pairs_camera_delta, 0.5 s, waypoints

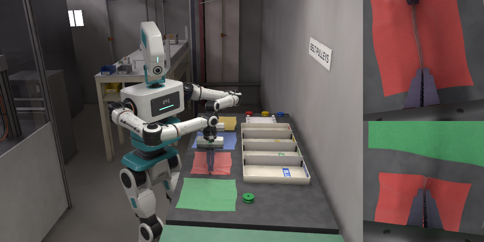R 148 240 1679, 5 94 32, -99 -1 16, 3. L 173 176 1836, 2 99 12, -99 0 16, 3. Base. Camera 844, -5 -93 -36

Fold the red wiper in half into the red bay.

R: position x=-1 y=-23 z=-9 rotation rx=-0.1 ry=-0.2 rz=-0.2 grip=+2 | L: position x=-1 y=-23 z=-9 rotation rx=+0.4 ry=-0.2 rz=+0.4 grip=-3 | base forward=+0 left=+0 turn_left=+0.0
